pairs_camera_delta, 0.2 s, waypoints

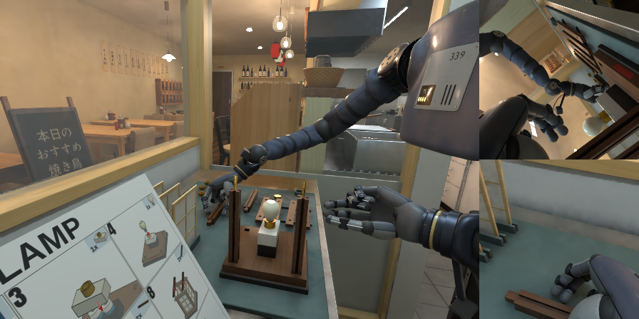R -73 161 783, -14 96 -26, -97 -8 23, 34, tips 15 22 125, 24 71 125, 6 71 125, -10 41 65, -22 39 59. L 171 102 458, -97 -5 24, -25 16 -96, 36, tips 15 -22 125, 24 -72 126, 6 -72 125, -10 -40 66, -21 -39 60. Base. Camera 380, 2 -97 -24

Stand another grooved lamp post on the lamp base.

R: position x=+1 y=+2 z=+1 rotation rx=+0.1 ry=+0.1 rz=+0.0 grip=+1 thumb thumb_x=+0 thumb_y=+0 thumb_z=+0 middle middle_x=+0 middle_y=+0 middle_z=+0 ring ring_x=+0 ring_y=+0 ring_z=+0 little little_x=+0 little_y=+0 little_z=+0 | L: position x=+0 y=+0 z=+0 grip=+1 thumb thumb_x=+0 thumb_y=+0 thumb_z=+0 index index_x=+0 index_y=+0 index_z=+0 middle middle_x=+0 middle_y=+0 middle_z=+0 little little_x=+0 little_y=+0 little_z=-1 | base forward=+0 left=+0 turn_left=+0.0
